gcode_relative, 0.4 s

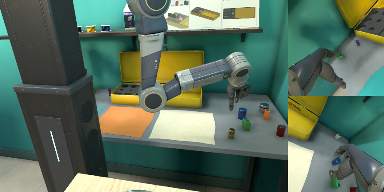R 309 -497 86, 8 -2 -100, 96 -26 8, 55, tips 15 12 124, 23 82 125, 6 82 125, -10 40 66, -22 39 60. L 447 314 117, 0 0 -100, -96 27 0, 96, tips 15 12 123, 21 -106 124, 4 -106 125, -13 -107 122, -28 -104 102. Base. Camera -551 -370 480, 88 27 -39, 26 -96 -6

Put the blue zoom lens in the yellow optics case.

T1 G91 G1 X21.1 Y-32.8 Z-9.0 A0.0 B0.0 C0.0 S50.0
T1 M100 (thumb) 0.1 1.7 0.0
T1 M100 (index) 0.0 -1.8 0.7
T1 M100 (middle) 0.0 -1.8 0.0
T1 M100 (ring) -0.5 0.9 -0.1
T1 M100 (little) 0.6 -0.3 -0.5
